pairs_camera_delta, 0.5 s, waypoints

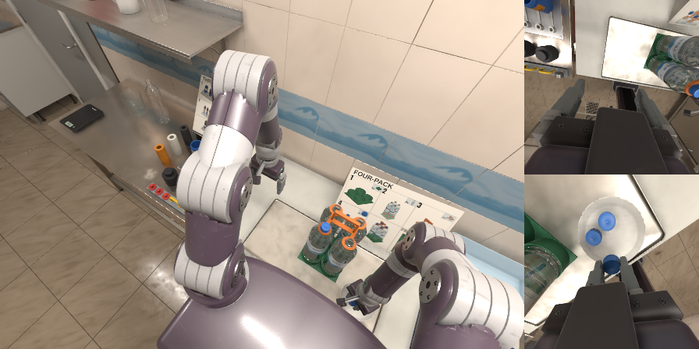R 334 463 875, 0 58 81, 43 73 -53, 31. L 17 27 823, 1 58 81, 83 45 -33, 94. Base. Camera 1059, 0 -59 -81

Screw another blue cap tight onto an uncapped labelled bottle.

R: position x=+3 y=-71 z=-103 rotation rx=-0.2 ry=-23.9 rz=-33.0 grip=-31 | L: position x=+0 y=+0 z=+0 rotation rx=+0.1 ry=+0.0 rz=+0.0 grip=+1 | base forward=+0 left=+0 turn_left=+0.0
